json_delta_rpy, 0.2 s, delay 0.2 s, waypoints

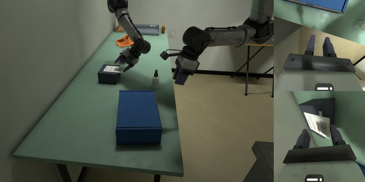R 124 -313 904, 39 -59 -71, -39 59 -71, 62. L 179 98 992, 15 -16 -97, -72 -70 0, 26. Base. Camera 766 390 1355, -62 -55 -56, -67 74 1

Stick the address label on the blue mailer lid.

{"right": {"position": {"x": 1.1, "y": -1.8, "z": -2.4}, "rotation": {"roll": 0.2, "pitch": 0.1, "yaw": -0.1}, "grip": 0.24}, "left": {"position": {"x": 0.1, "y": 0.2, "z": 0.1}, "rotation": {"roll": 0.1, "pitch": -0.5, "yaw": 0.0}}, "base": {"forward": -0.1, "left": 0.1, "turn_left": 0.0}}
